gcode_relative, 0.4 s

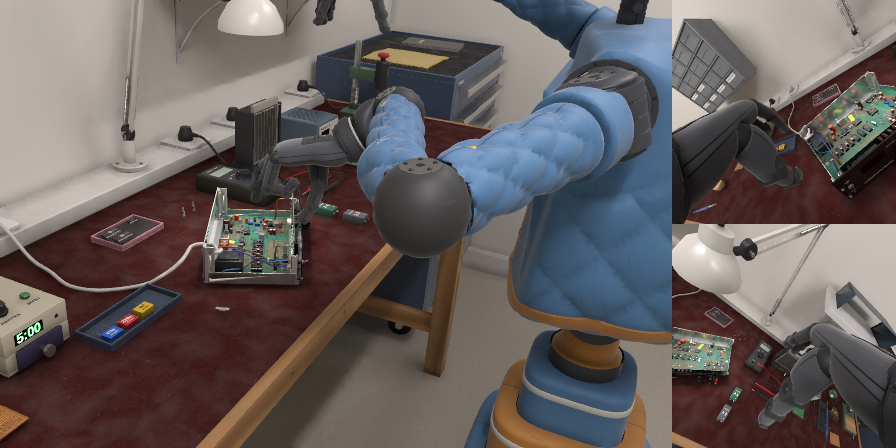R 498 20 375, 0 0 -100, 100 0 0, 96, tips 17 -13 122, 29 106 124, 6 107 125, -18 107 121. L 464 319 149, 27 13 -95, -90 -33 -30, 39, tips 17 -8 124, 27 -84 125, 6 -44 75, -13 -40 66. Camera 31 1116 546, 36 -83 -42, -90 -42 7

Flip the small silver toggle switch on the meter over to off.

T2 G91 G1 X-6.8 Y-37.6 Z-52.0 A0.8 B-5.9 C6.9 S39.2
